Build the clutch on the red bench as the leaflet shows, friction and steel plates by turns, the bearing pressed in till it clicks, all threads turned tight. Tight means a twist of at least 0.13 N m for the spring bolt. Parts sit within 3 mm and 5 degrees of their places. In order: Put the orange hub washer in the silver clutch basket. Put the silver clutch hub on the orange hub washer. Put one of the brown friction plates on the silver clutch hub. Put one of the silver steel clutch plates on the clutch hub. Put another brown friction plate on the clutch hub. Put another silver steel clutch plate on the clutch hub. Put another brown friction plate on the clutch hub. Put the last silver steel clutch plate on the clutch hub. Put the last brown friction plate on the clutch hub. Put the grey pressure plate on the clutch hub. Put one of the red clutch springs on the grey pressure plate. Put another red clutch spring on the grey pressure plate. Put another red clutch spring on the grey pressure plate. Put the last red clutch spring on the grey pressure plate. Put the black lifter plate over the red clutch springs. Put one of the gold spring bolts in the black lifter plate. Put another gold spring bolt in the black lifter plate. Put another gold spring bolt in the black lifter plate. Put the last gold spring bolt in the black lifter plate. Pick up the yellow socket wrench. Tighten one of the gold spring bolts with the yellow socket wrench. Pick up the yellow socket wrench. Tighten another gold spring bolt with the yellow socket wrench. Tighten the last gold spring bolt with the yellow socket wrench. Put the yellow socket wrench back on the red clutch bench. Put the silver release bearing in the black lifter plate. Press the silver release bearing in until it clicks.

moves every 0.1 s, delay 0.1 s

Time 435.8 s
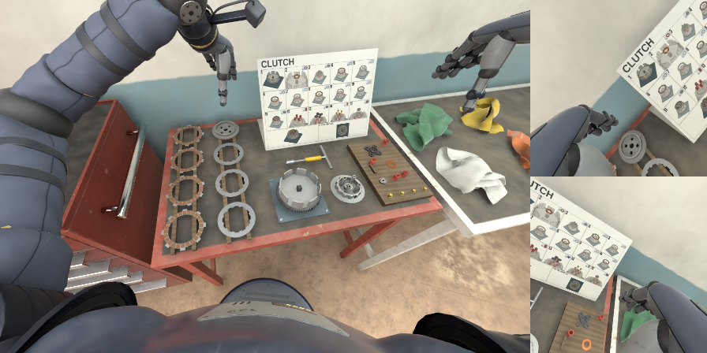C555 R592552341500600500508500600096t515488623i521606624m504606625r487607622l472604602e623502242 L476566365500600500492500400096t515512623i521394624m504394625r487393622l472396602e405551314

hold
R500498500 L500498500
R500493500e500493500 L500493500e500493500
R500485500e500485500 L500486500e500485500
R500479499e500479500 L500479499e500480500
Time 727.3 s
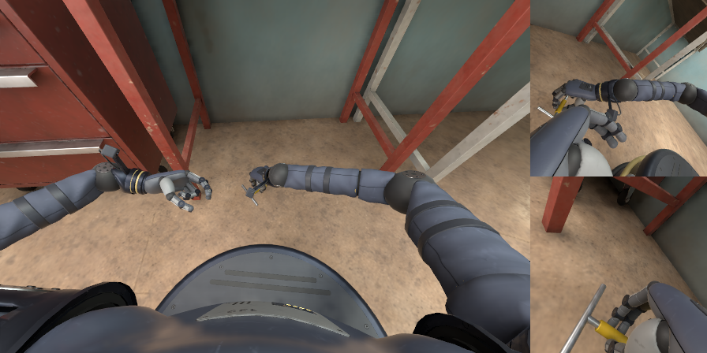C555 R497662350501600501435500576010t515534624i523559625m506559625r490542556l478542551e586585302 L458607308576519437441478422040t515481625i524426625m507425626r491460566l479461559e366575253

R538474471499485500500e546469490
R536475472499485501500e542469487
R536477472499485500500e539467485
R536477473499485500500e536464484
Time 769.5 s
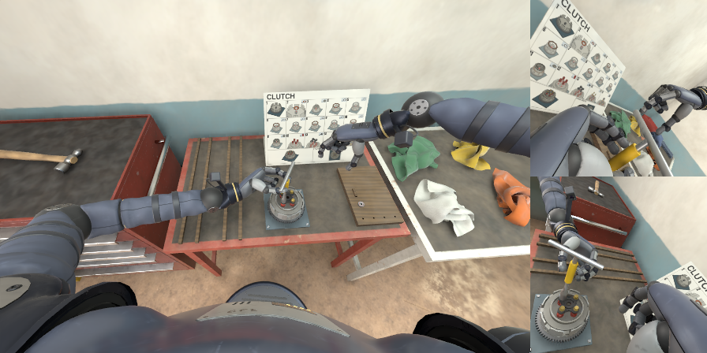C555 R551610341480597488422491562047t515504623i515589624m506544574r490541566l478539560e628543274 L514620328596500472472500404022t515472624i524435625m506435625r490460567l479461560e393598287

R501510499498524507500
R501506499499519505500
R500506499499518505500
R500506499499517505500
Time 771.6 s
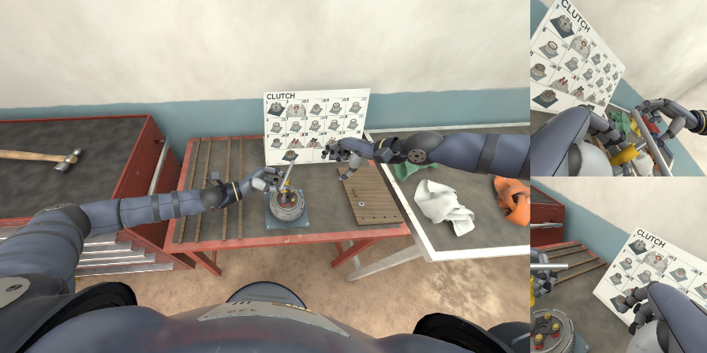C555 R551615341464593497456486588047t515504623i515589624m506544574r490541566l478539560e629537271 L514619328596500472472500404009t515466624i524441625m506441625r490460562l479461556e393598287

L500497500
L500491500r500499497l500499498
L502486502500502499500
L507490507500506500500
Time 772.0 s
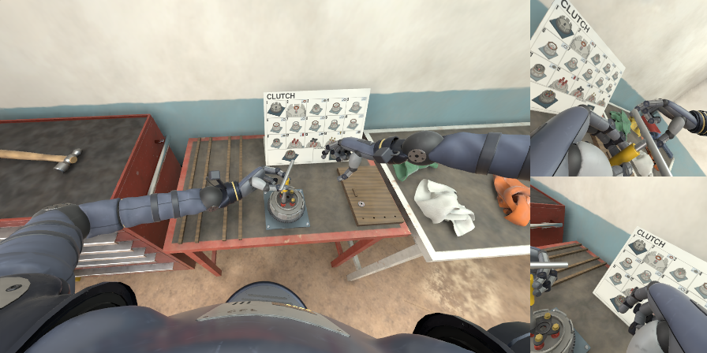C555 R551615341464593497456486588047t515504623i515589624m506544574r490541566l478539560e629537270 L514617328596500471471499404009t515466624i523442625m507441625r491460558l479460553e393596288

L512496513501511500500r499499499l500499498
L516500518501514500500
L516501519500515500500
L513501515500513501500r500499499
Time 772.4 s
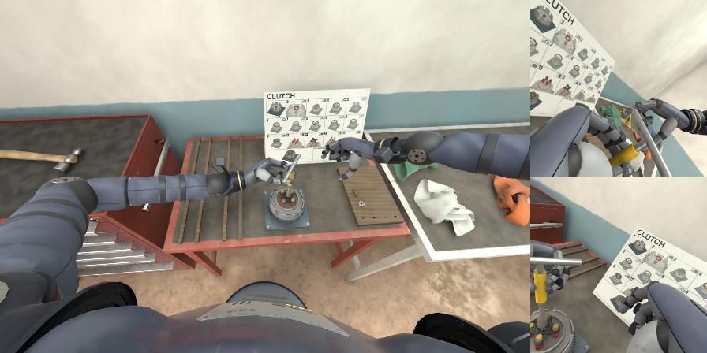C555 R551615341464593497456486588047t515504623i515589624m506544574r490541566l478539560e629537270 L520616334590500456456500410009t515466624i523442625m507441625r490459557l478459551e403584305

L508500510500509501500
hold
Lr500498499
hold
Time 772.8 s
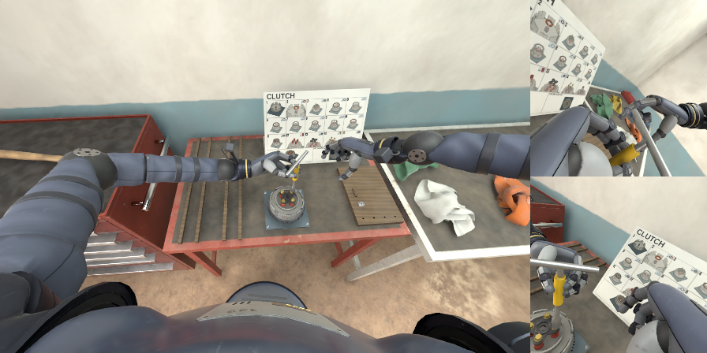C555 R551615341464593497456486588047t515504623i515589624m506544574r490541566l478539560e628537270 L522616337584500446446500416009t515466624i523442625m507441625r490458556l478459551e408580310

hold
L501499500500500502500
L501499500500500503500
hold
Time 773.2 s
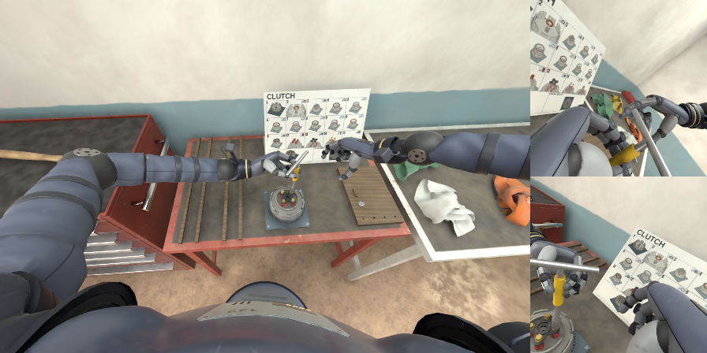C555 R551615341464593497456486588047t515504623i515589624m506544574r490541566l478539560e629537270 L522616337584502446446499416009t515466624i523442625m507441625r490457556l478459551e408579310

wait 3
R500500500 L500500500
hold
L500501500
L500502500500501500500
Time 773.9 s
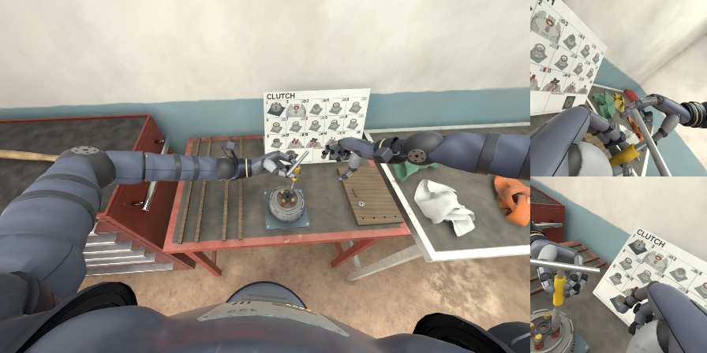C555 R551615341464593497456486588047t515504623i515589624m506544574r490541566l478539560e629537270 L522616337584502447447498415009t515466624i523442625m507441625r490457556l478459551e408579310

L500502500500502500500
L501502500500504500500
L501502500500506500500
L501502501500506500500
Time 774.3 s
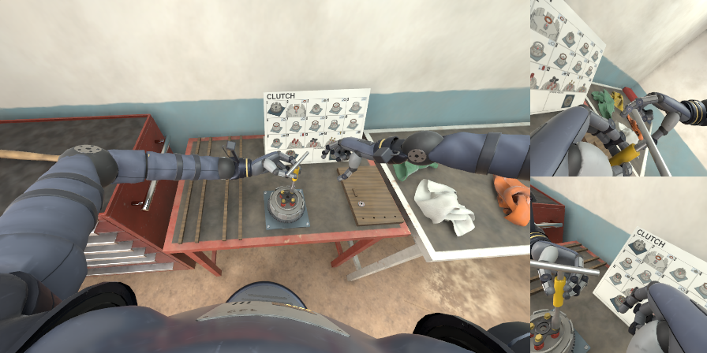C555 R551615341464593497456486588047t515504623i515589624m506544574r490541566l478539560e629537271 L523617337582502443443498418009t515466624i523442625m507441625r490457556l478459551e411578312

L500502501500506501500
L500501500500505500500
L500501500500504500500t503481493i499508497
hold
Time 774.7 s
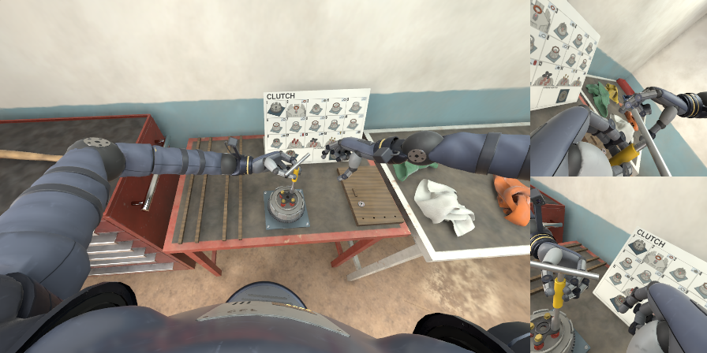C555 R551615341464593497456486588047t515504623i515589624m506544574r490541566l478539560e629537270 L522618337577502437437498423009t515466624i523442625m507441625r490457556l478459551e414576314

hold
L500500499
hold
hold
hold
